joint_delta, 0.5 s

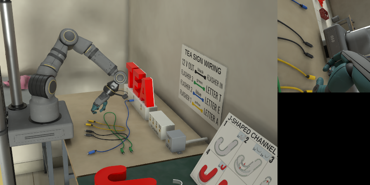R joints -53 45 -54 111 -149 -88 -52, 320 50 79, -13 31 -94, -91 -41 0, 9, tips 15 24 91, 14 55 91, 6 36 62. Torso joints 569. Base. Camera -18 -1535 839, 31 88 -37, 95 -32 2

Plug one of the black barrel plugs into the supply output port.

R309553389667441675225501t500499500i501500500m500500500 T499 B500500500
